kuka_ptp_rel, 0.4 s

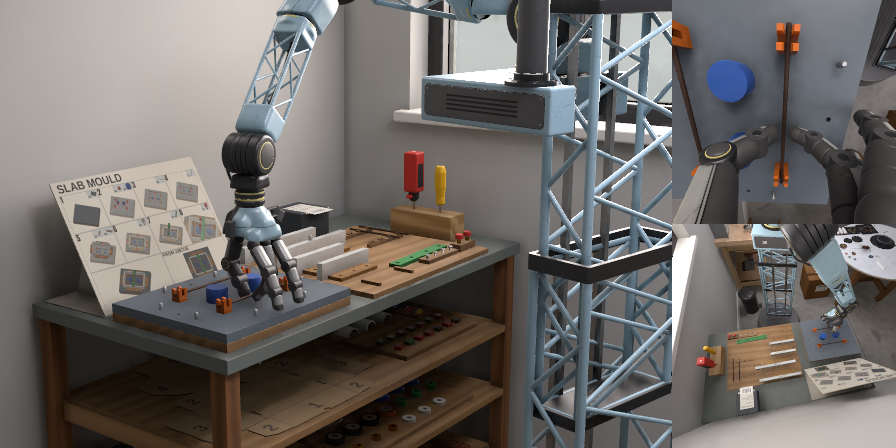R joints -11 76 41 108 -90 40 -79, 469 415 928, 1 0 -100, -98 -20 -1, 12, tips 0 -19 175, 30 98 174, 0 16 177, -30 98 174. Torso joints 830. Base. Camera -1215 1608 1543, 75 -63 -23, -64 -76 -1

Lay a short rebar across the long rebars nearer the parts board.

PTP_REL {A1 5.67, A2 -3.65, A3 -0.42, A4 4.13, A5 0.00, A6 -0.66, A7 5.30}
GRIP(6.4)
SET_thumb({thumb_x 0.0, thumb_y 0.1, thumb_z 0.5})
SET_index({index_x 0.0, index_y 25.8, index_z -17.2})
SET_middle({middle_x 0.0, middle_y -0.8, middle_z 0.5})
SET_ring({ring_x 0.0, ring_y 26.2, ring_z -17.4})
